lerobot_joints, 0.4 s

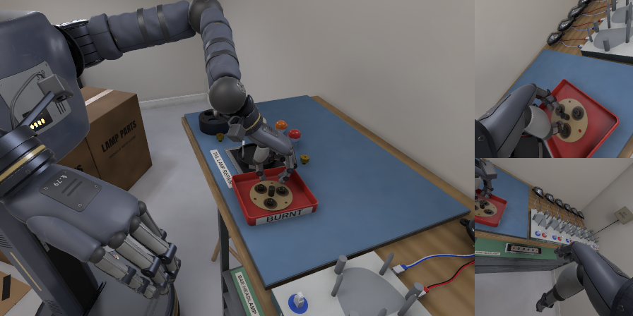R joints 69 70 -45 136 70 -95 58, 431 -262 208, 0 0 -100, 100 0 0, 96, tips 15 -12 123, 21 106 124, 4 106 125, -13 107 122, -28 104 102. L joints 103 24 -113 99 60 -70 95, 592 74 80, 0 0 -100, -99 -17 0, 28, tips 15 -25 125, 24 -68 126, 7 -69 125, -10 -40 64, -21 -39 59. Torso joints 692. Base. Camera 595 -430 497, -14 79 -59, 98 18 1
{"right_j1.pos": 69.1, "right_j2.pos": 69.8, "right_j3.pos": -45.0, "right_j4.pos": 136.2, "right_j5.pos": 70.2, "right_j6.pos": -94.7, "right_j7.pos": 58.1, "right_grip.pos": 100, "right_thumb_x.pos": 15.0, "right_thumb_y.pos": -12.0, "right_thumb_z.pos": 123.1, "right_index_x.pos": 21.1, "right_index_y.pos": 105.7, "right_index_z.pos": 124.2, "right_middle_x.pos": 4.0, "right_middle_y.pos": 106.3, "right_middle_z.pos": 125.3, "right_ring_x.pos": -12.5, "right_ring_y.pos": 106.7, "right_ring_z.pos": 121.6, "right_little_x.pos": -28.1, "right_little_y.pos": 104.4, "right_little_z.pos": 102.2, "left_j1.pos": 102.6, "left_j2.pos": 24.4, "left_j3.pos": -112.8, "left_j4.pos": 99.4, "left_j5.pos": 59.8, "left_j6.pos": -69.7, "left_j7.pos": 94.7, "left_grip.pos": 29, "left_thumb_x.pos": 14.7, "left_thumb_y.pos": -25.3, "left_thumb_z.pos": 124.6, "left_index_x.pos": 23.8, "left_index_y.pos": -68.4, "left_index_z.pos": 125.6, "left_middle_x.pos": 6.8, "left_middle_y.pos": -68.7, "left_middle_z.pos": 125.4, "left_ring_x.pos": -9.7, "left_ring_y.pos": -40.2, "left_ring_z.pos": 64.3, "left_little_x.pos": -21.4, "left_little_y.pos": -39.4, "left_little_z.pos": 59.0, "t1.pos": 692.1, "forward.pos": 0.0, "left.pos": 0.0, "turn_left.pos": 0.0}

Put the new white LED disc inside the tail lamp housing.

{"right_j1.pos": 69.1, "right_j2.pos": 69.8, "right_j3.pos": -45.0, "right_j4.pos": 136.2, "right_j5.pos": 70.2, "right_j6.pos": -94.7, "right_j7.pos": 58.1, "right_grip.pos": 100, "right_thumb_x.pos": 14.9, "right_thumb_y.pos": -12.0, "right_thumb_z.pos": 123.1, "right_index_x.pos": 21.1, "right_index_y.pos": 105.6, "right_index_z.pos": 124.3, "right_middle_x.pos": 3.9, "right_middle_y.pos": 106.3, "right_middle_z.pos": 125.3, "right_ring_x.pos": -12.6, "right_ring_y.pos": 106.7, "right_ring_z.pos": 121.6, "right_little_x.pos": -28.2, "right_little_y.pos": 104.3, "right_little_z.pos": 102.2, "left_j1.pos": 107.9, "left_j2.pos": 39.5, "left_j3.pos": -113.3, "left_j4.pos": 109.7, "left_j5.pos": 60.9, "left_j6.pos": -68.4, "left_j7.pos": 87.0, "left_grip.pos": 29, "left_thumb_x.pos": 14.9, "left_thumb_y.pos": -26.0, "left_thumb_z.pos": 124.6, "left_index_x.pos": 23.8, "left_index_y.pos": -68.8, "left_index_z.pos": 125.6, "left_middle_x.pos": 6.9, "left_middle_y.pos": -68.8, "left_middle_z.pos": 125.3, "left_ring_x.pos": -9.7, "left_ring_y.pos": -40.2, "left_ring_z.pos": 65.0, "left_little_x.pos": -21.6, "left_little_y.pos": -39.0, "left_little_z.pos": 59.4, "t1.pos": 692.0, "forward.pos": 0.0, "left.pos": 0.0, "turn_left.pos": 0.0}
